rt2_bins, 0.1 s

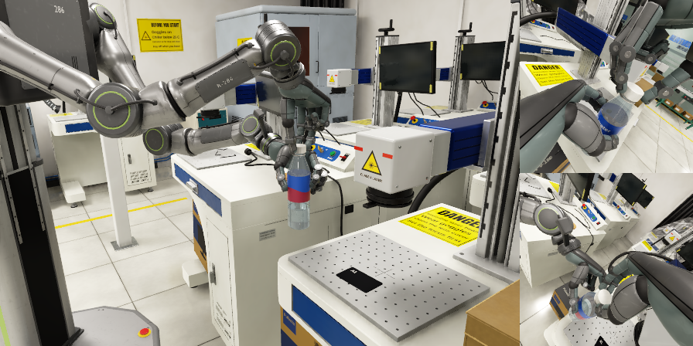R 789 -37 1035, 0 0 -100, 38 93 0, 27, tips 18 29 149, 29 73 150, 7 76 150, -12 48 78, -26 46 71. L 790 -38 935, 14 -85 -51, -98 -17 1, 46, tips 18 -22 148, 28 -84 149, 8 -87 149, -12 -51 67, -26 -50 61. Camera 907 -909 1236, -23 93 -29, 97 23 -3

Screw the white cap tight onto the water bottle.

0 128 128 128 128 128 128 235 129 139 124 127 123 126 128 123 126 128 128 127 128 128 127 128 128 128 128 128 128 186 128 128 128 128 128 128 128 128 128 128 128 128 128 128 128
